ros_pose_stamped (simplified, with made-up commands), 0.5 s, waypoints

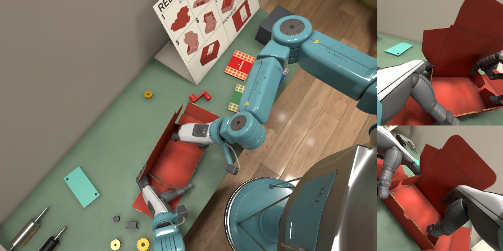R 495 -55 68, 14 3 -99, 98 17 14, 41, tips 15 9 124, 15 85 125, 6 44 74. L 509 52 37, -6 -81 -58, -98 -6 18, 96, tips 15 26 115, 22 -118 116, 4 -119 116. Base. Camera 417 109 770, 13 -29 -95, -91 -42 0
right_pose: {position: {x: 0.4952, y: -0.0552, z: 0.0677}, orientation: {x: 0.643, y: 0.763, z: 0.055, w: 0.043}}
right_gripper: {position: 0.0406}
right_thumb: {thumb_x: 0.0154, thumb_y: 0.0087, thumb_z: 0.1240}
right_index: {index_x: 0.0152, index_y: 0.0852, index_z: 0.1252}
right_middle: {middle_x: 0.0062, middle_y: 0.0435, middle_z: 0.0739}
left_pose: {position: {x: 0.5093, y: 0.0524, z: 0.0370}, orientation: {x: 0.674, y: -0.579, z: 0.274, w: 0.368}}
left_gripper: {position: 0.0960}
left_thumb: {thumb_x: 0.0146, thumb_y: 0.0260, thumb_z: 0.1147}
left_index: {index_x: 0.0223, index_y: -0.1180, index_z: 0.1159}
left_middle: {middle_x: 0.0042, middle_y: -0.1195, middle_z: 0.1164}
base: {forward: 0.0000, left: 0.0000, turn_left: 0.000}

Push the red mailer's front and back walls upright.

right_pose: {position: {x: 0.4963, y: -0.0542, z: 0.0657}, orientation: {x: 0.643, y: 0.763, z: 0.055, w: 0.043}}
right_gripper: {position: 0.0409}
right_thumb: {thumb_x: 0.0156, thumb_y: 0.0084, thumb_z: 0.1240}
right_index: {index_x: 0.0152, index_y: 0.0854, index_z: 0.1251}
left_pose: {position: {x: 0.5086, y: 0.0535, z: 0.0242}, orientation: {x: 0.675, y: -0.582, z: 0.281, w: 0.355}}
left_thumb: {thumb_x: 0.0119, thumb_y: 0.0212, thumb_z: 0.1170}
left_index: {index_x: 0.0223, index_y: -0.1154, index_z: 0.1181}
left_middle: {middle_x: 0.0042, middle_y: -0.1172, middle_z: 0.1181}
